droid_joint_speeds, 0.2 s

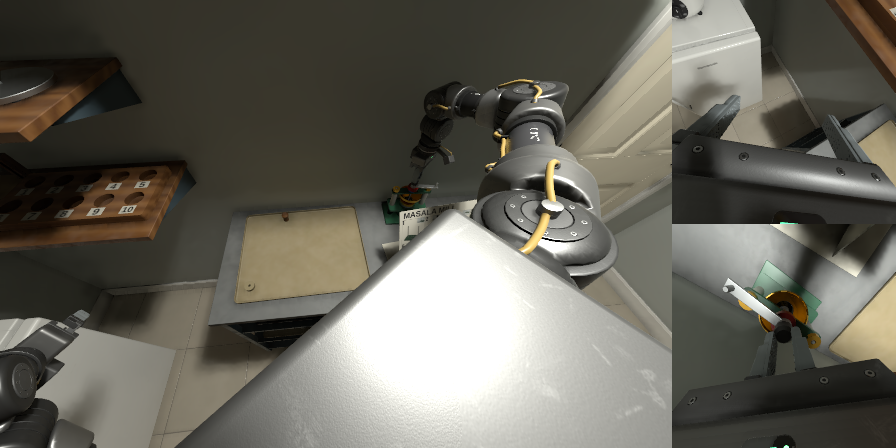R joints 79 75 -99 63 -72 6 70, 399 -705 227, 0 0 -100, -16 99 0, 20. L joints 12 1 11 135 -27 -102 30, 512 324 338, 69 21 -69, 29 -96 0, 110. Torso joints 946. Base. Head -41 54. Camera 105 -47 812, 45 -38 -81, -65 -76 0

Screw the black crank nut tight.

[-0.17, -0.12, -0.04, -0.22, 0.17, 0.12, -0.07, 0.82, 0.03, 0.03, -0.07, -0.03, -0.08, -0.03, 0.14, 0.00, -0.001, 0.000, 0.000, 0.00, 0.00, 0.00]
